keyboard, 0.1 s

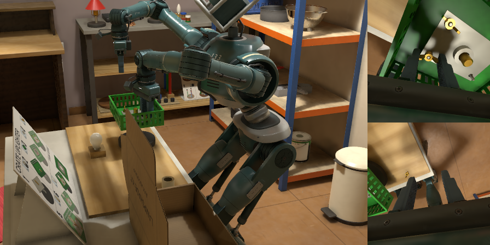R -256 549 1854, 0 100 0, -15 0 99, 44. L -131 636 1558, 0 100 1, -59 -1 81, 31. Base. Camera 1522, 0 39 92, 100 0 0

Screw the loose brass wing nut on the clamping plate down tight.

L> e12 x7
